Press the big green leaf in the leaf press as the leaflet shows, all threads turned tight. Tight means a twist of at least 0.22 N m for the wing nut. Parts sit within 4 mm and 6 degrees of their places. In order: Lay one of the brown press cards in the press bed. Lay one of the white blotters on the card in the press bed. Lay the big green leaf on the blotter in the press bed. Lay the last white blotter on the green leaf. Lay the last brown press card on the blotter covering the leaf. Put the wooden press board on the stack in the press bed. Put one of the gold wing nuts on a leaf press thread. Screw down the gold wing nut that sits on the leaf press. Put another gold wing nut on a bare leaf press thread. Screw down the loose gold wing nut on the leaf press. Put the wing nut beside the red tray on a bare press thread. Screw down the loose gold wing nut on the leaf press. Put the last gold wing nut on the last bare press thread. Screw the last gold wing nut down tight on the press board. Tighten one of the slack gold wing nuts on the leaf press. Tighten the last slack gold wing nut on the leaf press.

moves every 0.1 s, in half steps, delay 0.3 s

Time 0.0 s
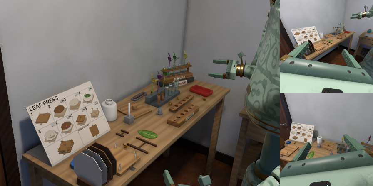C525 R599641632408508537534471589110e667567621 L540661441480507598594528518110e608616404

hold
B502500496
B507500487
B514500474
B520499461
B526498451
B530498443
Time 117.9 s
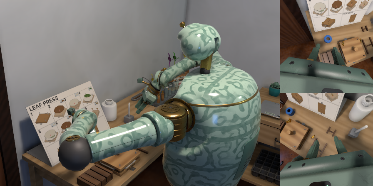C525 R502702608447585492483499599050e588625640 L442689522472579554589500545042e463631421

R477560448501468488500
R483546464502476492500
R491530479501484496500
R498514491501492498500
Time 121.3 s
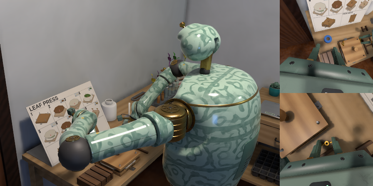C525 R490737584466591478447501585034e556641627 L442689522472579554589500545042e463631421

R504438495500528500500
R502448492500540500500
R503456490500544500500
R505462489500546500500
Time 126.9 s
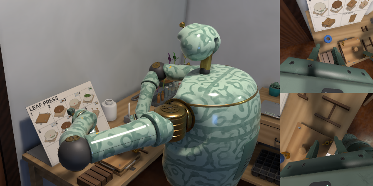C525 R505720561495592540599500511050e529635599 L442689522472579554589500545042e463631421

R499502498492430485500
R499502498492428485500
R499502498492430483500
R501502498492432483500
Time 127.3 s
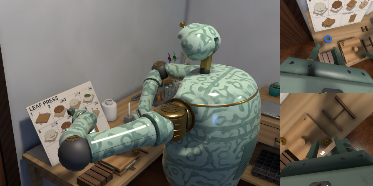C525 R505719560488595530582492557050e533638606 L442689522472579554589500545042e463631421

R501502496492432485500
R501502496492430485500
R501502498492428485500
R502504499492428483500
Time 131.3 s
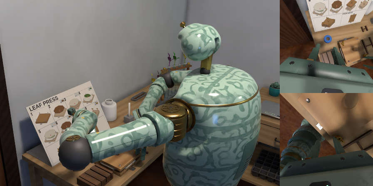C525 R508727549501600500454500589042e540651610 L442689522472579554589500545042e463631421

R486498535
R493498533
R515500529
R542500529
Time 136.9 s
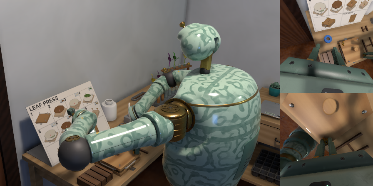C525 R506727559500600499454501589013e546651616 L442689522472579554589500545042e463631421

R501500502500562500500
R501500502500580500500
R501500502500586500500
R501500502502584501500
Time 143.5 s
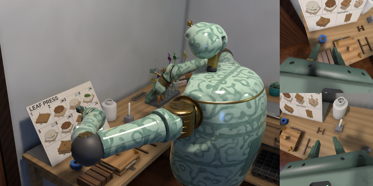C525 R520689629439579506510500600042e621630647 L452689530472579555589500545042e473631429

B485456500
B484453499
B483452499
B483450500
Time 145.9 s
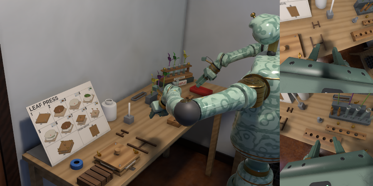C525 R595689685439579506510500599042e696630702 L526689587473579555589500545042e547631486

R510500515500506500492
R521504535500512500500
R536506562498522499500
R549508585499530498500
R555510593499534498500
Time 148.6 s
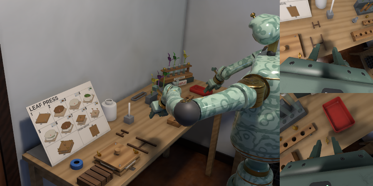C525 R624723735468582547583501556034e702637700 L526689586473579555589500545042e547631486

R492554506
R497538503
R498522499
R501512498
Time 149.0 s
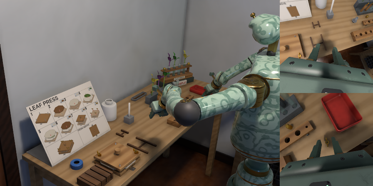C525 R622734737468582547583501555034e695643701 L526689587473579555589500545042e547631486

hold
hold
R500498500501500498466
hold
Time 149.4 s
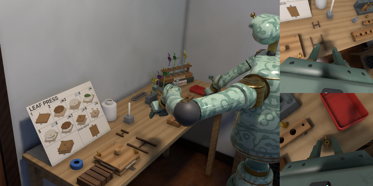C525 R621737737468582547583501555034e693644701 L526689587473579555589500545042e547631486

R500500500
hold
hold
hold
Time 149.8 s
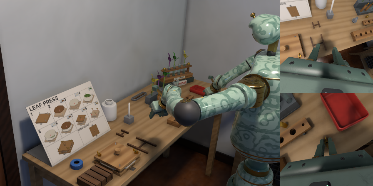C525 R621737737469582548583500555014e693644701 L526689587473579555589500545042e547631486

R502486501
R502470501500498500500
R499440498499494502500
R497416495501490502500
R494400490502482501500
R493400488500474500500
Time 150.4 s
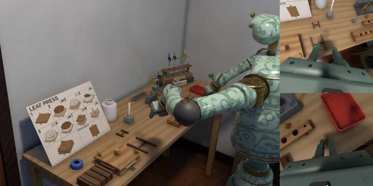C525 R621730737468582547582500557014e696641701 L526689587473579555589500545042e547631486

R491398487499470502500
R490402485499470502500
R485414473502468501500
R477430458501468502500
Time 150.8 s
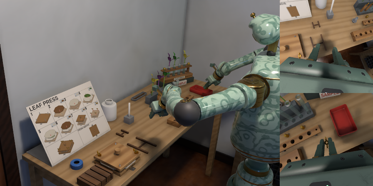C525 R620709734459581541572501570014e707633699 L526689587473579555589500545042e547631486

R463452433499468502500
R454472414499468502500
R450484405502468501500e481494509
R452490405502468501500e472492511
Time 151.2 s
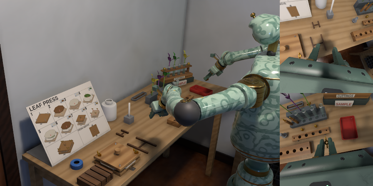C525 R615694725450581531553501585014e712630698 L526689587473579555589500545042e547631486

R454490408499470502500
R454490406499470502500
R452490405499470502500
R455490410499470502500
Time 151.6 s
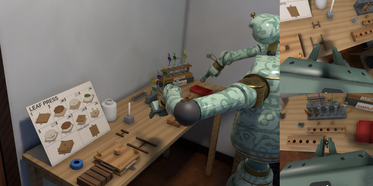C525 R605691705443580519533500595014e706629700 L526689587473579555589500545042e547631486

R466492430499476502500
R481494457499486502500
R493496481
R498498493500498500500
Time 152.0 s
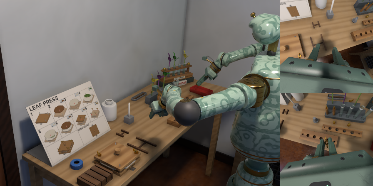C525 R596689687440579508512500599014e697630702 L526689587473579555589500545042e547631486

hold
hold
hold
hold
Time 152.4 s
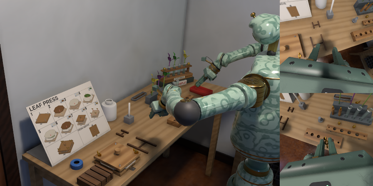C525 R595689684439579506510500600014e696630702 L526689587473579555589500545042e547631486

hold
B500502500
B502507500
B504516500
B505525500
R497500497 B507533499
B509540499
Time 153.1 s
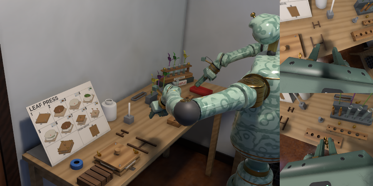C525 R594689683439579506510500600014e693630700 L525689586473579554589500545042e544631483

B510547499
B511553500
B512557500
B514561499
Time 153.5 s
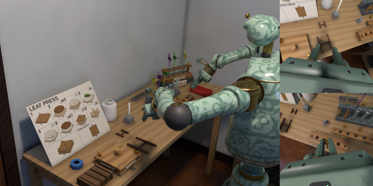C525 R582689673439579506510500600014e681630688 L514689575473579555590500545042e532631472

B514564499
B515567499
B514566499
B514567499
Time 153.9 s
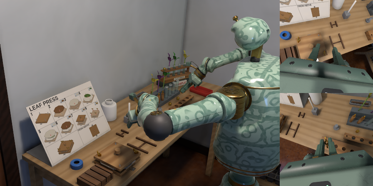C525 R561689653439579506510500599014e662630670 L492689555473579555590500544042e512631454

B514566499
B514563499
B513559500
B512554500
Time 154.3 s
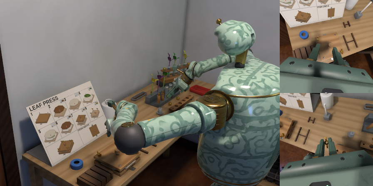C525 R542689635439579506510500599014e641630650 L474689538473579555590500544042e491631434

B511548499
B509543499
B507536500
B506527500
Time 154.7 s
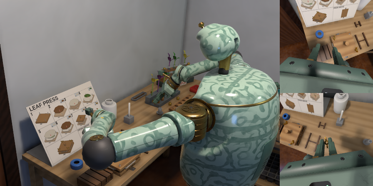C525 R524689618439579506511500599014e624630634 L455689521473579555590500544042e473631418

B505519500
B502510500
hold
hold
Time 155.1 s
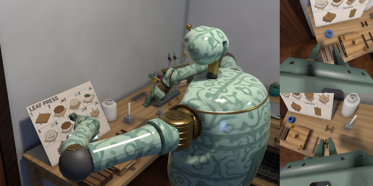C525 R513689608439579507511500599014e614630625 L444689511473579555590500544042e463631410

hold
hold
hold
hold
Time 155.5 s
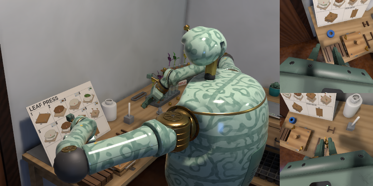C525 R513689607439579506511500599014e614630624 L444689510473579555590500544042e463631409

hold
hold
hold
R491508489500502500500
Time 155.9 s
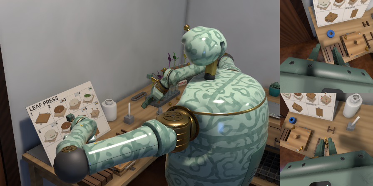C525 R513689607439579506511500599014e614630624 L443689510473579555590500544042e463631409

R480520476
R462536458501504498500
R447548445501508498500
R440554435501510498500
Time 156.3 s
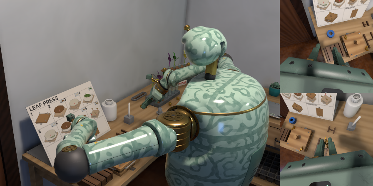C525 R510691605439579507511500599014e610631625 L444689510473579555590500544042e463631409

R438556432499508498500
R440556433499508498500
R441556435499508498500
R444556440501508498500
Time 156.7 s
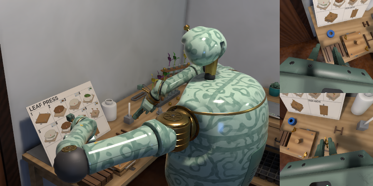C525 R498703592442581510517500598014e589638624 L443689510473579555590500544042e463631409

R451556446501508498500
R466548459501506498500
R482532476
R493516490
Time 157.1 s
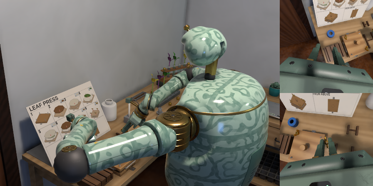C525 R486715579444582513523500597014e570648617 L443689510473579555590500544042e463631409

hold
hold
hold
hold
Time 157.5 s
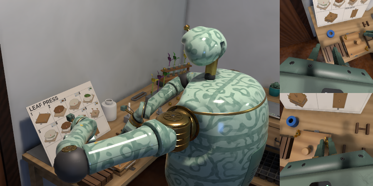C525 R483719576444582514524500597014e566652613 L443689510473579555590500544042e463631409

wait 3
R496504501
R487510502
R480514503
R479516502
R485512502501500498500
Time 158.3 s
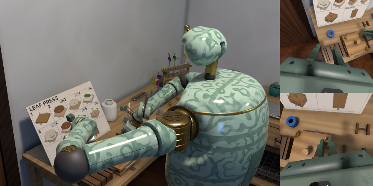C525 R482721576444582514525500597014e565652613 L443689510473579555590500544042e463631409

R491510502
R498510501500502500500
R502514501499504502500
R502512501500512500500
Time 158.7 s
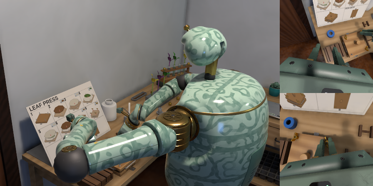C525 R479724577445582514524499597014e562653611 L443689510473579555590500544042e463631409

R501506502500522500500
R501508502500530500500
R501506502500534500500
R501502502499528498500
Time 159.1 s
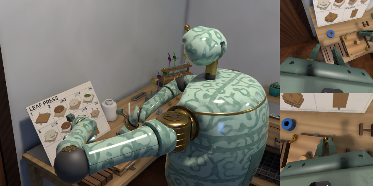C525 R478725577446582519533500594014e561655609 L443689510473579555590500544042e463631409

R502498501499518498500
R502492501
R502490501
R502488501
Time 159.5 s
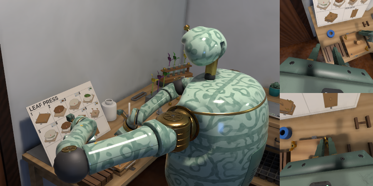C525 R479725577451583529550500586014e558658606 L443689510473579555590500544042e463631409

R502488501501502502500
hold
hold
R502488501502500501528
hold
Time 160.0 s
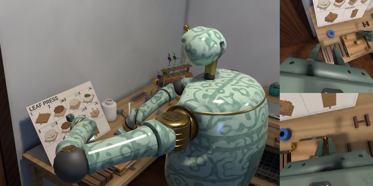C525 R479725577452583529551500586014e558658606 L443689510473579555590500544042e463631409

R502494499500500500500
hold
R500500500499498498500
R501502498495494488500
